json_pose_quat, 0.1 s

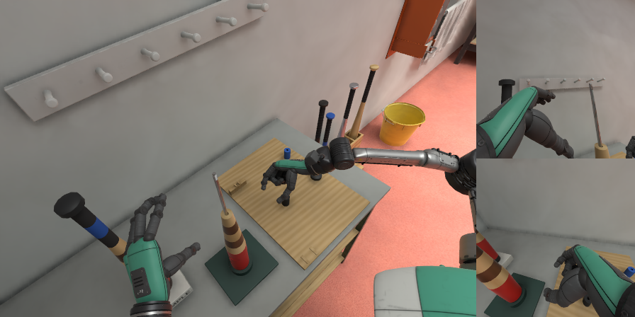R 568 -107 213, -1 65 -76, 100 1 0, 30, tips 15 15 124, 15 78 126, 6 44 74, -10 40 66, -21 40 59. L 541 162 412, 55 -71 -44, -66 -5 -75, 96, tips 15 12 123, 21 -106 124, 4 -106 125, -13 -107 122, -28 -104 102. Base. Camera 265 175 839, 57 -35 -75, -63 -77 -11
{"right": {"position": [0.568, -0.107, 0.213], "rotation": [0.248, -0.659, -0.667, -0.242], "gripper": 0.030, "thumb": [0.015, 0.015, 0.124], "index": [0.015, 0.078, 0.126], "middle": [0.006, 0.044, 0.074], "ring": [-0.010, 0.040, 0.066], "little": [-0.021, 0.040, 0.059]}, "left": {"position": [0.541, 0.162, 0.412], "rotation": [0.017, -0.493, 0.690, -0.530], "gripper": 0.096, "thumb": [0.015, 0.012, 0.123], "index": [0.021, -0.106, 0.124], "middle": [0.004, -0.106, 0.125], "ring": [-0.013, -0.107, 0.122], "little": [-0.028, -0.104, 0.102]}, "base": [0.000, 0.000, 0.000]}

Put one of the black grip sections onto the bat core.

{"right": {"position": [0.577, -0.137, 0.169], "rotation": [0.233, -0.666, -0.672, -0.224], "gripper": 0.031, "thumb": [0.015, 0.016, 0.124], "middle": [0.006, 0.043, 0.073], "ring": [-0.010, 0.040, 0.065], "little": [-0.021, 0.039, 0.059]}, "left": {"position": [0.541, 0.161, 0.412]}}
